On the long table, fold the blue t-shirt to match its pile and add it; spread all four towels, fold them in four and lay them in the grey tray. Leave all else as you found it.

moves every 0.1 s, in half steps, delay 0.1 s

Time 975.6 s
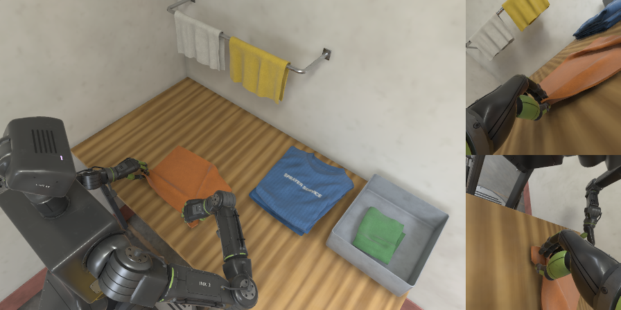C550 R465770399494594532401498486025t515527624i521567625m504567625r488567621l473569609e504726318 L405769452538587533434550444000t518458623i521442626m505444625r488449622l473447609e297728407

R502488496
R501484494t500495500i500505500m500505500r500505500l500505500
R502478492
R502476489t500496500i500504500m500504500r500504500l500504500
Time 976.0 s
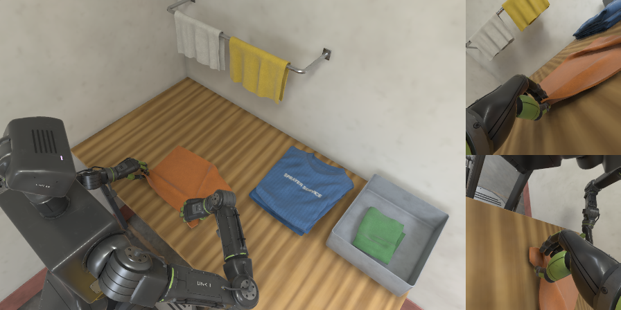C550 R465767398494594532401498486035t515522624i521572625m504572625r488572621l472574609e505725317 L405769452538587533434550444000t518458623i521442626m505444625r488449622l473447609e297728407

R502476489
R502480492
hold
hold
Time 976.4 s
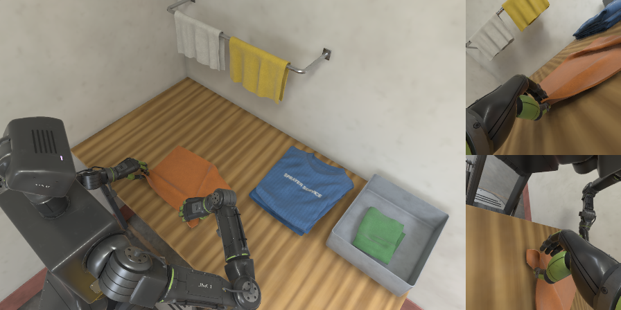C550 R466763396494594533401498486040t514520624i521574626m504574625r488575621l472577609e506723316 L405769452538587533434550444000t518458623i521442626m505444625r488449622l473447609e297728407

hold
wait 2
R501500502
hold
hold
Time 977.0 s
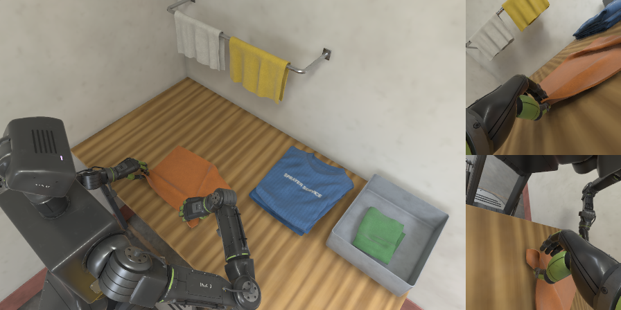C550 R466764397494594532401498486040t514520624i521574626m504574625r488575621l472577609e506723316 L405769452538587533434550444000t518458623i521442626m505444625r488449622l473447609e297728407

hold
R503490501497506502500
R504482502494514502500
R507478503491516501500
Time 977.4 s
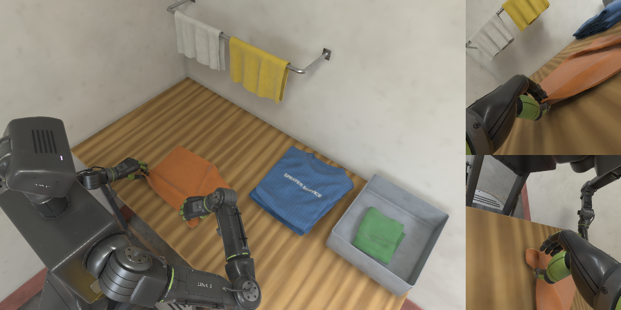C550 R466762397495595530400497491040t514520624i521574626m504575625r488575621l472577609e507723317 L405769452538587533434550444000t518458623i521442626m505444625r488449622l473447609e297728407

R508478505491516501500
R507478507491518501500
R507478507491520501500
R507476507489522502500
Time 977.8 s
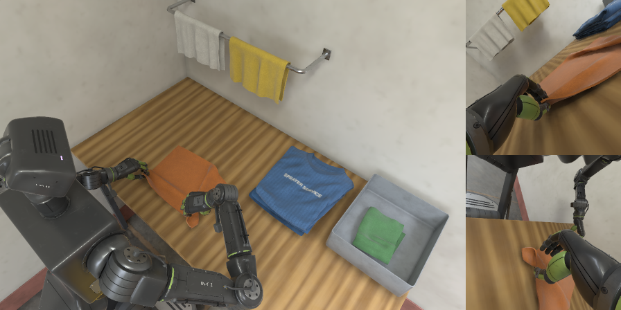C550 R468757399498597523400496507040t514520624i521574626m504575625r488575621l472577609e508721318 L405769452538587533434550444000t518458623i521442626m505444625r488449622l473447609e297728407

R508474509489524502500t501499500
R509472511488524503500
R510472512488526503500
R513472516488528503500
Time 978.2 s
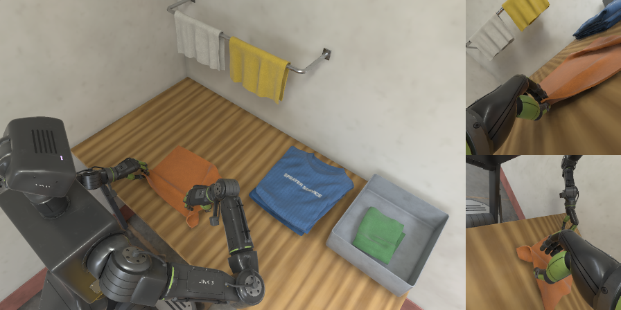C550 R471751401500599514404496526041t515519624i521574626m504575625r488575621l472577609e509719320 L405769452538587533434550444000t518458623i521442626m505444625r488449622l473447609e297728407

R515470516485530503500t500499500i500501500m500501500r500501500l500501500
R515470516485530503500
R516470518485532503500
R516472521489532502500
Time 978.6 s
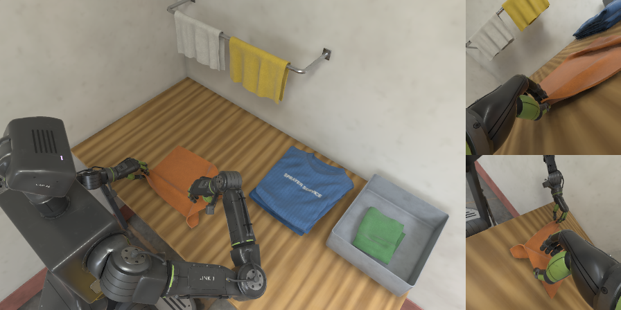C550 R474745405500600502413499548042t515518624i521575626m504575625r488576621l472578609e510716324 L405769452538587533434550444000t518458623i521442626m505444625r488449622l473447609e297728407

R516474521494534502500
R518474520497536502500e508482502
R518474520498534501500
R517476522500534500500
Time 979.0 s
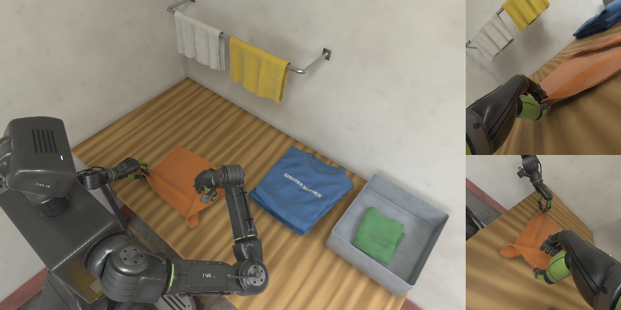C550 R478740410499600500428500570042t515518624i521575626m504575625r488576621l472578609e512712325 L405769452538587533434550444000t518458623i521442626m505444625r488449622l473447609e297728407

R515478523502534499500l500501500
R517480522503532501500
R517480522501530502500
R517482522500528500500
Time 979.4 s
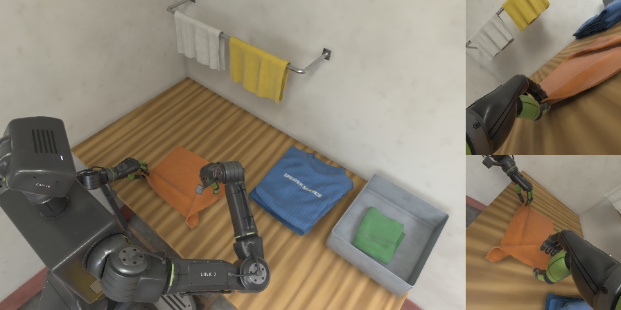C550 R481737414499600500445499583042t515518624i521575626m504575625r488576621l472578609e512711327 L405769452538587533434550444000t518458623i521442626m505444625r488449622l473447609e297728407

R515484523500526500500t500499500i500501500m500501500r500501500
R514486522500524500500
R513486520502522499500
R511488517502520499500
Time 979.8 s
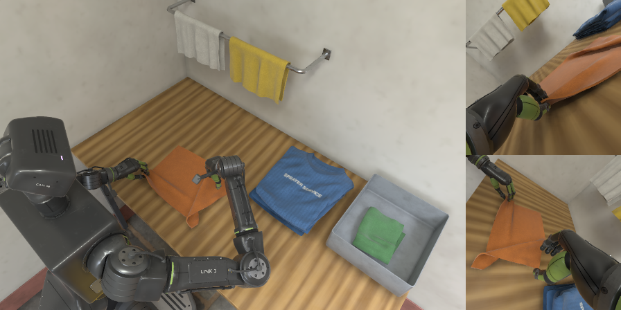C550 R485734420500600500461500592044t515518624i521576626m504576625r488577621l472579609e512709330 L405769452538587533434550444000t518458623i521442626m505444625r488449622l473447609e297728407

R511490517500520500500
R511490517500518500500
R510490515500516500500
R505494508500510500500
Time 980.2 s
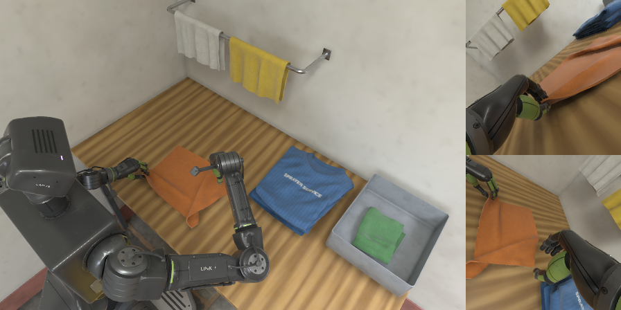C550 R487732424500600500474500597044t515518624i521576626m503576625r488577621l472579609e512709333 L405769452538587533434550444000t518458623i521442626m505444625r488449622l473447609e297728407

hold
R501498497
hold
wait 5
R484504498499496498500t500501500i500499500m501499500r500499500l500499500
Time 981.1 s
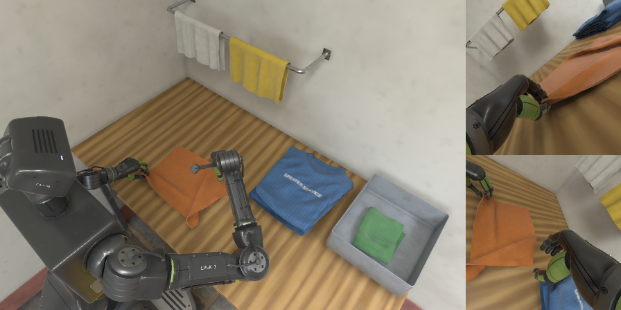C550 R488732424500600500475500597044t515518624i521576626m503576625r488577621l472579609e512709333 L405769452538587533434550444000t518458623i521442626m505444625r488449622l473447609e297728407

R470510498499490498500r500498500l500498500
R461514499496486498500t500506499i500497499m500498499
R461516499496486498500t500503500i500497500m500497500r500497500l500497500
R460518500495486496500t500507499i500496499
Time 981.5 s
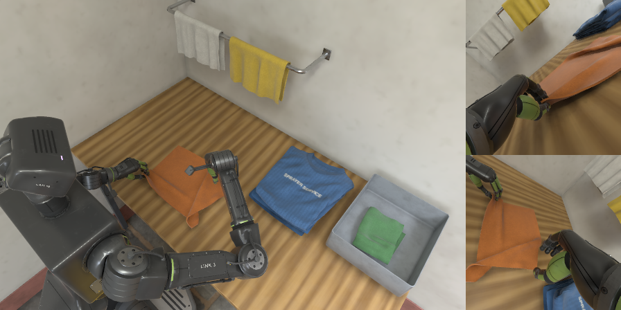C550 R479736424502600497466503594037t515521624i521573625m504574625r488574621l472576609e511710336 L405769452538587533434550444000t518458623i521442626m505444625r488449622l473447609e297728407

R457522500495484496500t500502500i500497500m500496500r500496500l500497500
R454524499493480497500t500505500i500497500m500499500
R451528498493480497500t501513497i500493499m500496499r500496500l500496500
R450534497493478497500t500501500i500500501m500499500
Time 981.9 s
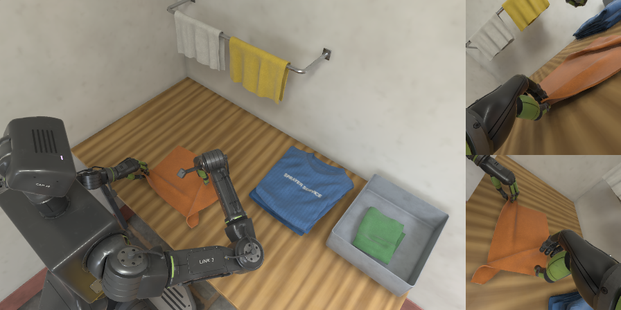C550 R471741424505600493454508589028t515527623i521569625m504571625r488571621l472573609e508712341 L405769452538587533434550444000t518458623i521442626m505444625r488449622l473447609e297728407

R452538496492476495500t501509498i500495499m500495499r500496500l500495500
R452540496494476494500t499496502i500499501m500496501
R452542496494476494500t500502500i500497499m500499500r500496500l500496500
R458544494492478495500t501513496i500492498m500497499r500497500
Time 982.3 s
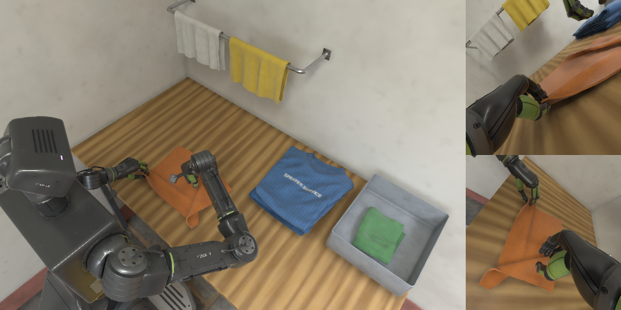C550 R459751424511599488438516577021t516531623i521565625m504567625r488566621l472568610e504715346 L405769452538587533434550444000t518458623i521442626m505444625r488449622l473447609e297728407

R461544492492478495500t499501501i500496500m500495500r500495500l500495500
R463544491494482494500t499499501i500499501m500496500
R465546490494484494500t499495503i500500502m500497501r500495500l501495500
R470546491496486493500t500500501i500497500m500496500
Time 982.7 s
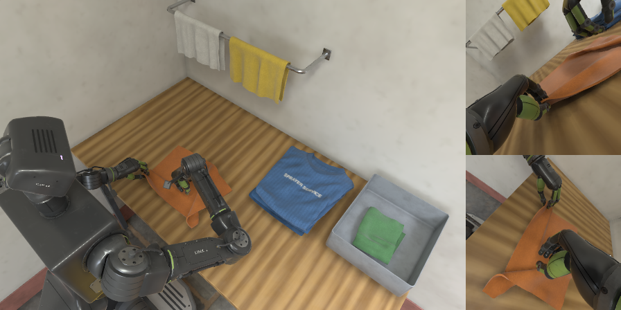C550 R451762422516597485429522566015t515533624i521562626m504563625r488561622l472562610e500719351 L405769452538587533434550444000t518458623i521442626m505444625r488449622l473447609e297728407

R477542494497488495500t500502500i500495500m500496500r500497500l500497500
R490538495498492497500t500502500i500497500m500498500r500498500
R497536495498494497500t501509498i500496499m500499500
R501532494t500502500i500499500m500498500
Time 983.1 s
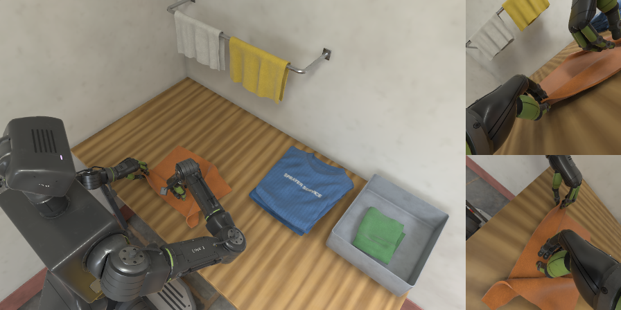C550 R449769421520597484426526562008t515536624i521558625m504560625r488558622l472560610e497722352 L405769452538587533434550444000t518458623i521442626m505444625r488449622l473447609e297728407

R504528495t500506498i500496499m500498499
R504518495t499496501i500502501m499500500
Rt500504499i500498499m500499500
Rt501509497i500496498m500498499
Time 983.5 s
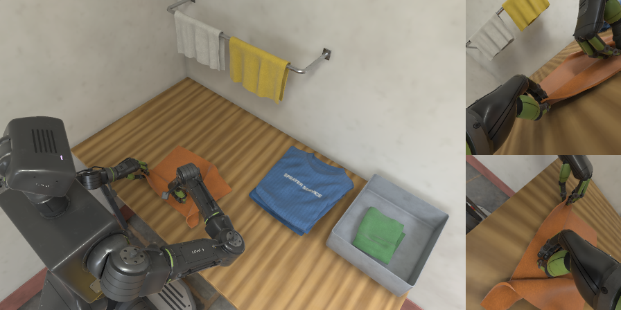C550 R450774421520597484426526562004t515538623i521557625m504558625r488558621l472560610e496723351 L405769452538587533434550444000t518458623i521442626m505444625r488449622l473447609e297728407

Rt500497501i500501500m500501500
R502498496t500494502m500500501
R507498493
R511498488
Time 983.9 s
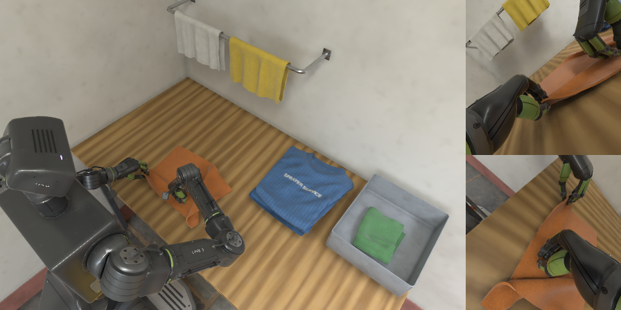C550 R451774420520597484426526562006t515536624i521557625m504558626r488558621l472560610e496723350 L405770452538587533434550444000t518458623i521442626m505444625r488449622l473447609e297728407

R513498487
R515498486
R515498483
R517498482
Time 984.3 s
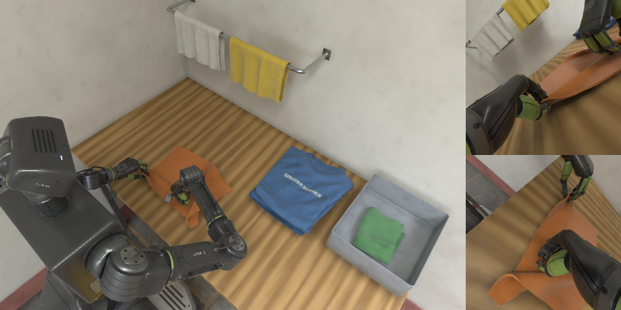C550 R454774417520597484426526562006t515536624i521557625m504558626r488558621l472560610e498723347 L405769452538587533434550444000t518458623i521442626m505444625r488449622l473447609e297728407

R518498481
R520498480
R522498479
R523498477
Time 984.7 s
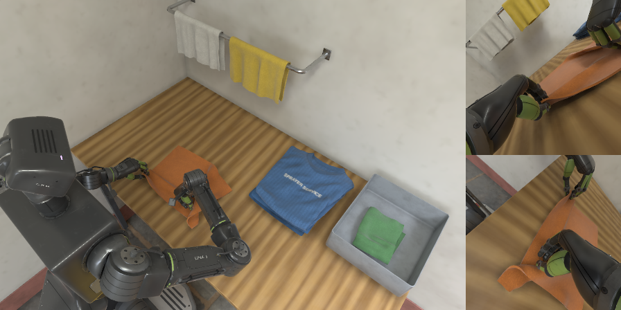C550 R457773413520597484426526562006t515536624i521557625m504558626r488558621l472560610e501723342 L405769452538587533434550444000t518458623i521442626m505444625r488449622l473447609e297728407

R525500476
R525500476
R524498475
R526498474498500501500
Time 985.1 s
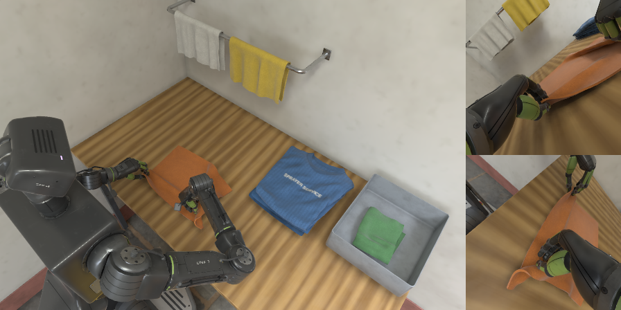C550 R463773408520597484426526562006t515536624i521557625m504558626r488558622l472560610e504722336 L405769452538587533434550444000t518458623i521442626m505444625r488449622l473447609e297728407

R526500474e516488473
R526500474
R525498476
R523498477
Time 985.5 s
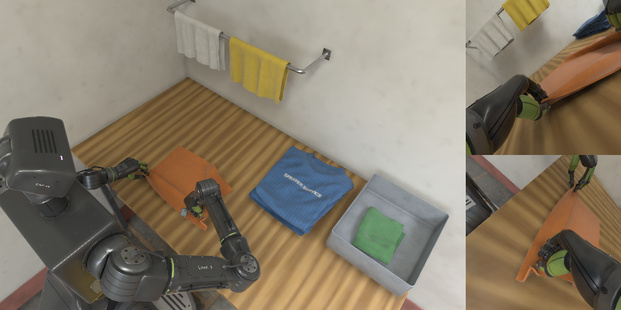C550 R469774403520597483425526561006t515536624i521557625m504558626r488558622l472560610e507720330 L405769452538587533434550444000t518458623i521442626m505444625r488449622l473447609e297728407

R522500479500498500500
R520500480
R518498481
R518498484
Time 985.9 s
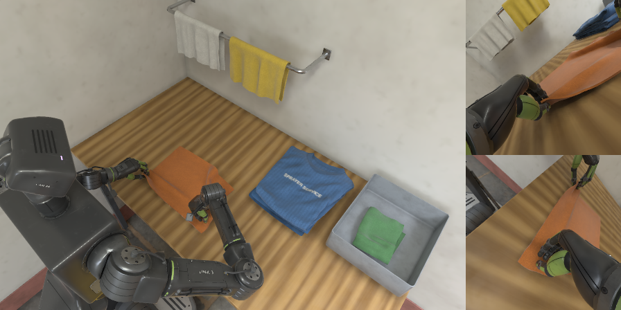C550 R473774399520597484425525561006t515536624i521557625m504558626r488558622l472560610e509718325 L405769452538587533434550444000t518458623i521442626m505444625r488449622l473447609e297728407

R516498485
R515498486
R515500486
R513500487
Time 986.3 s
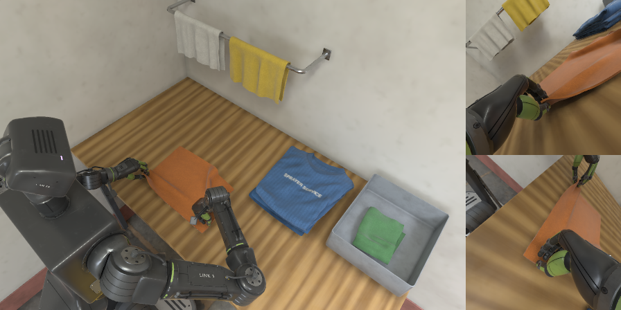C550 R476774396520597484425526561007t515536624i521558625m504558626r488558622l472560610e510717321 L405769452538587533434550444000t518458623i521442626m505444625r488449622l473447609e297728407

R506498491
hold
hold
R510482501502506503500t500498500i500501501m500501500r500502500l500501500
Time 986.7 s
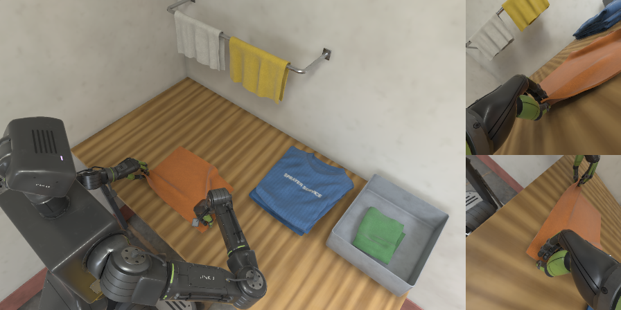C550 R477774395520597484425525561007t515536624i521558625m504558626r488558622l472560610e510717320 L405769452538587533434550444000t518458623i521442626m505444625r488449622l473447609e297728407

R523464502506512506500t500496500i500504501m500504500r500504500l500504500
R527454504507516507500i500503500
R526452507508518509500t500495500i500505500m500505500r500504500l500505500
R523446514510524508500r500503500
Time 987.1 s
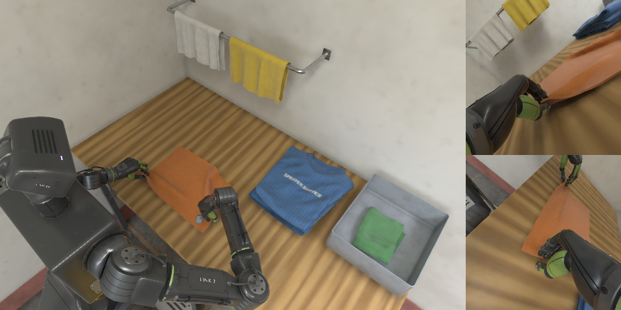C550 R482765397513598487431518570014t515532624i521561626m504562626r488562622l472564610e512714316 L405769452538587533434550444000t518458623i521442626m505444625r488449622l473447609e297728407

R522442519509528506500t500495500i500505500m500505500r500505500l501505500
R519440521509532506500t500496500i500504500m500505500r500505500l501504500
R520440523510534505500t500496500i500504500r500505500l500504500
R518442524510532505500t500495500i500505500m500505500r500505500l500505500
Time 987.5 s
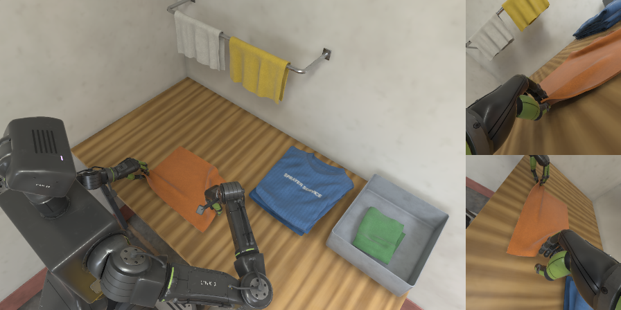C550 R487751402505600493452509587026t515527624i521567626m504568626r488568622l473570610e513710314 L405769452538587533434550444000t518458623i521442626m505444625r488449622l473447609e297728407

R514448525510530505500t500495500i500504500r500504500
R508456523508528505500t500495500i500505500m500504500r500504500l500505500
R504460521508526505500t500496500i500504500m500504500r500504500l500504500
R503468519508522505500t500497500i500503500
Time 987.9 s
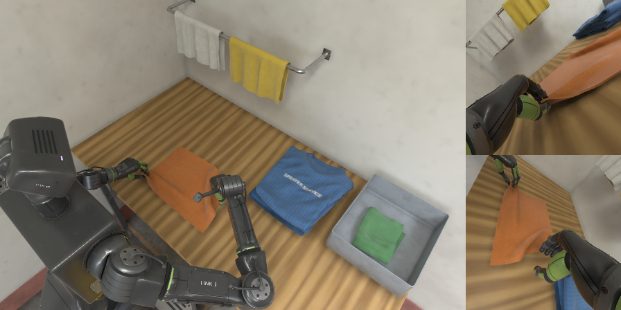C550 R488743407501600497469503595036t515522624i521572626m504572626r488573622l472575610e514708315 L405769452538587533434550444000t518458623i521442626m505444625r488449622l473447609e297728407

R501474516507516503500t500498500i500502500
R499484510503510501500
hold
hold
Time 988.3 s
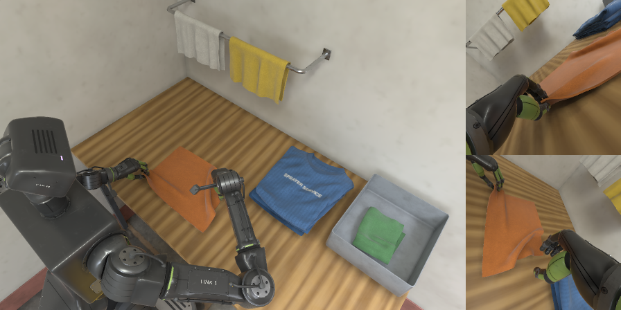C550 R489739410500600500477500597039t515520624i521574626m504574626r488575622l473576610e514708317 L405769452538587533434550444000t518458623i521442626m505444625r488449622l473447609e297728407

hold
R501506509498498501500t500501500i500499500m500499500r500499500
R503514522497496499500i500498500r500498500l500498500
R501518531496496498500t500506499i500496499m500498499e497500535
R502522532494496499500t500503500i500496500m500497500r500497500l500497500
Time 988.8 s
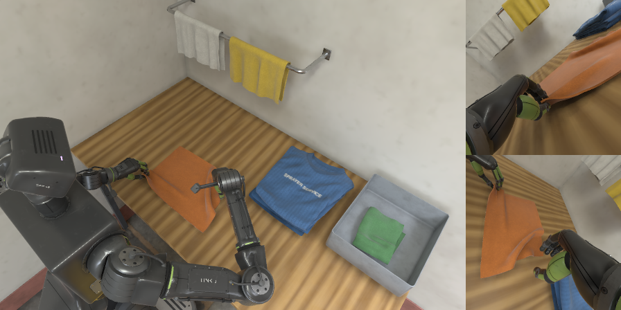C550 R489742414501600498475502597036t515521624i521572626m504573626r488573622l472575610e514709321 L405769452538587533434550444000t518458623i521442626m505444625r488449622l473447609e297728407

R501526535494496499500t501507499i500496499m500497499r500497500
R502528537493496497500t500502500i500497500m500496500r500496500l500497500
R504532538493494497500t501508498i500496499m500498499r500497500l500497500
R503536541493494497500t500502501i500497501m500496501r500496500l500496500
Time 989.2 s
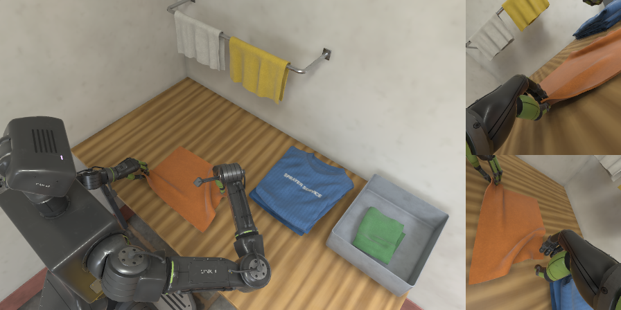C550 R490749422502600492471508595026t515527624i521568625m504569625r488569622l472572610e512710331 L405769452538587533434550444000t518458623i521442626m505444625r488449622l473447609e297728407

R502542539493494497500t500505500i500498500m500499500r500497500l500496500
R502544537492494495500t501513497i500493498m500496499r500495500l500495500
R503544534492494495500t500501500i500498500m500499500
R503542529493494497500t500507498i500494499m500496499r500497500l500497500
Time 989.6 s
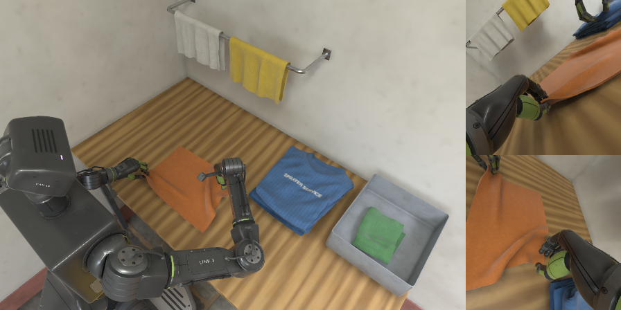C550 R490758429504599487467514593014t516536622i521563624m504566625r488565622l472567610e507713341 L405769452538587533434550444000t518458623i521442626m505444625r488449622l473447609e297728407

R503540522496496498500t499495502i500500501m500497501
R502540518499496498500t500501500m500499500r500499500
R503536515t501509498i500496499m500498500l500499500
R500534512t500498500i500501500m500499500r500499500
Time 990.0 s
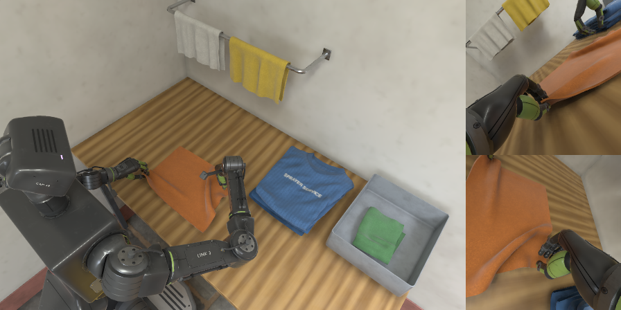C550 R491768435506599484464517592011t516537623i521561625m504563625r488563622l472565610e504715347 L405769452538587533434550444000t518458623i521442626m505444625r488449622l473447609e297728407

R501530509t500502500i500498500m500498500
R500526507t499494502i500502501m500501500
R502516503t500503500i500498500m500499500
Rt499496501i500501500
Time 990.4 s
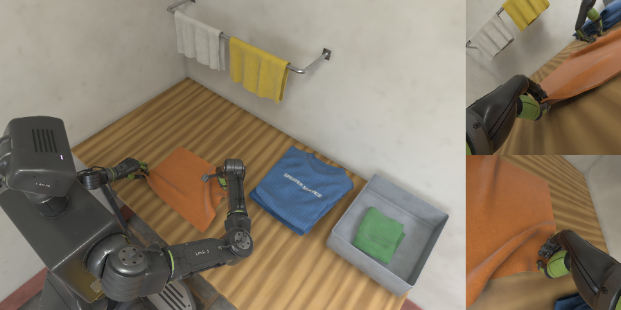C550 R491774437506599484464517592011t516536623i521560625m504562625r488562622l472564610e501717349 L405769452538587533434550444000t518458623i521442626m505444625r488449622l473447609e297728407

hold
hold
Ri500501501
R499498498
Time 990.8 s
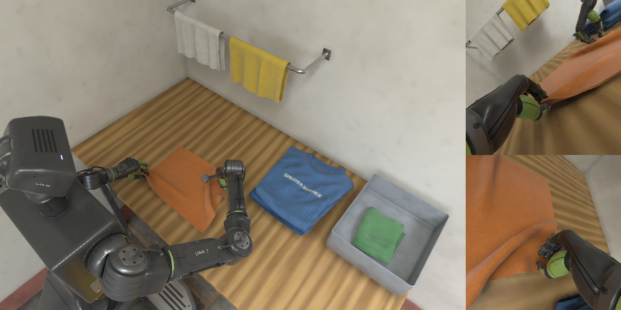C550 R491774437506599484464517592014t515533624i521562625m504561625r488562622l472564610e501717349 L405769452538587533434550444000t518458623i521442626m505444625r488449622l473447609e297728407

R499500498
hold
hold
R501500497
hold
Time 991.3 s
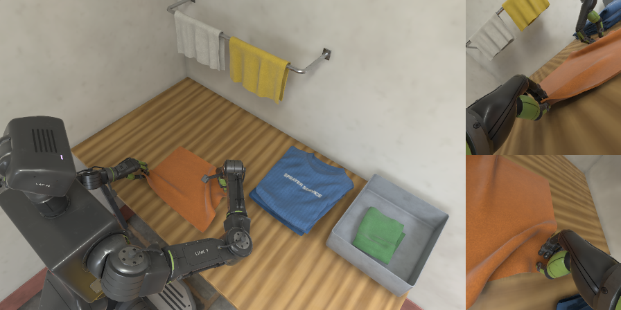C550 R491774437506599484464517592014t515533624i521562626m504561625r488562622l472564610e501717349 L405769452538587533434550444000t518458623i521442626m505444625r488449622l473447609e297728407

R501500497
R503500498
R509500499
R514498500
R518500498i500500499
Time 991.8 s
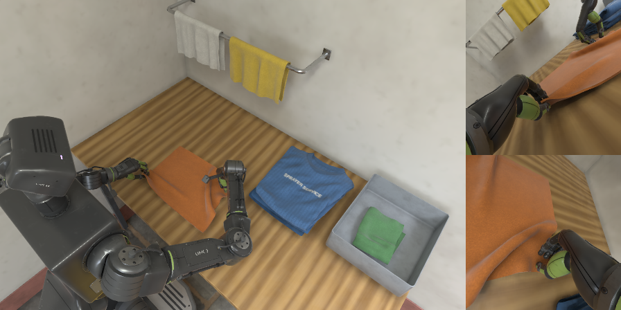C550 R492775437506599484464517592013t515533624i521561626m504561625r488562622l472564610e501717349 L405769452538587533434550444000t518458623i521442626m505444625r488449622l473447609e297728407

R518500498
R518498498
R516498499
R516498499
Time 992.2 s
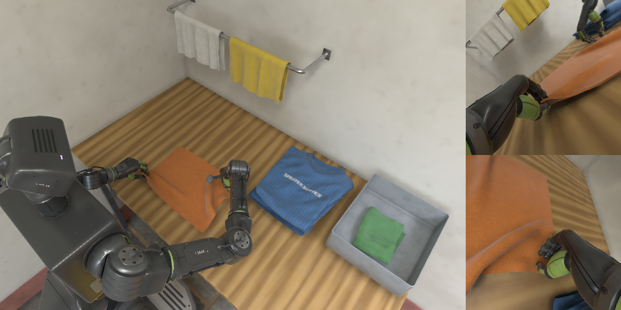C550 R496775437506599484464517592013t515533624i521561625m504561625r488562622l472564610e501717349 L405769452538587533434550444000t518458623i521442626m505444625r488449622l473447609e297728407

R516500499i500500501
R516500499m500501501
R516498499i500501501
R518500498
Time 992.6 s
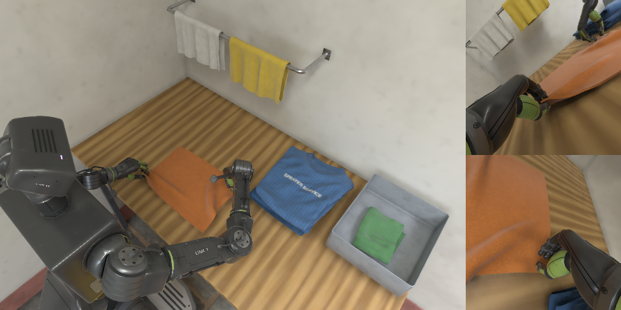C550 R500775438506599484464517592013t515533624i521561625m504562625r488562622l472564610e501716350 L405769452538587533434550444000t518458623i521442626m505444625r488449622l473447609e297728407

R518500498
R518500498
R516500499
R516500499
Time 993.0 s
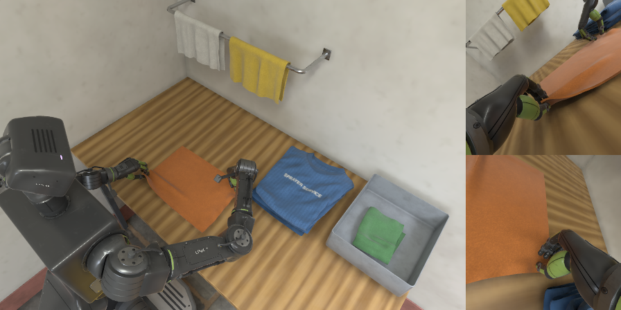C550 R503775438506599484464517592014t515533624i521561626m504562626r488562622l472564610e501715351 L405769452538587533434550444000t518458623i521442626m505444625r488449622l473447609e297728407

R513500498
R508500497
hold
hold
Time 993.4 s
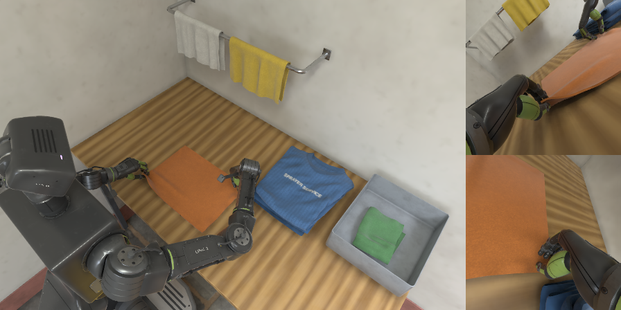C550 R505775438506599484464517592014t515533624i521561626m504562626r488562622l472564610e501715351 L405769452538587533434550444000t518458623i521442626m505444625r488449622l473447609e297728407

R501498497499502498500t500499501i500502500m500501500r500501500l500501500 Lt499486494i499511496r499499500l500499500
R501496497t500497501i500504500m500502500r500502500l500502500 Lt498495498i499506498m500500499r499496500l499496500
R499492498500502500500t500498500m500502500 Lt497505500i500500499m499497500r500492500l499492500
R499488498t500497500i500504500m500503500r500502500l500502500 L501496497499498498500t497510501i500496500m499493501r500489500l500491500
R499484498503502501500r500502500 Lt497511501i500495500m500494501
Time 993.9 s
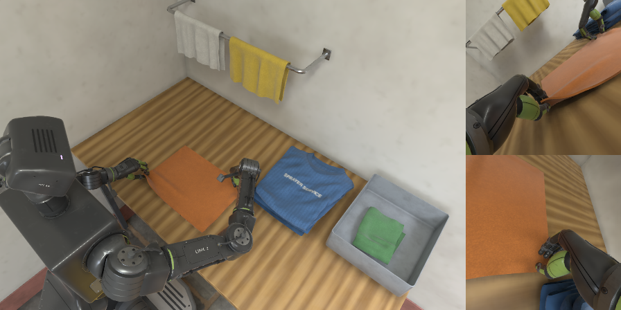C550 R505774438506598484466517592018t515531625i521564625m504563626r488564622l472566610e502715351 L405769452538587533434550444003t517461623i521442625m504442625r487443622l472441609e297728406

R498482497t500497500m500502500r500503500l500502500 L498496497500500500500t499510501i500493500m500494500r500493500l500493500
R496480498500504500500 L498496497l500495500
R496478498500504500500t500497500i500502500m500503500r500503500l500503500 L498496497t500505500i500495500m500495500r500495500l500494500
R496474498502504499500 L498494497l500496500
